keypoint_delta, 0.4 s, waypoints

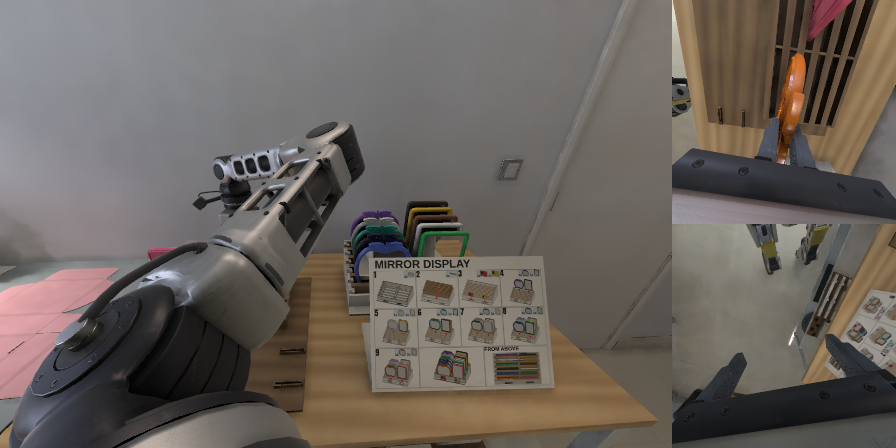R 295 158 -20, 0 100 0, -57 0 82, 110. L -238 311 515, 0 100 0, 4 0 100, 15. Base. Head 55 25. Camera 563, 0 42 91, 100 0 0

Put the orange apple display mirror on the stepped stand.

R501500500 L577486468508500483490501518 B500500500
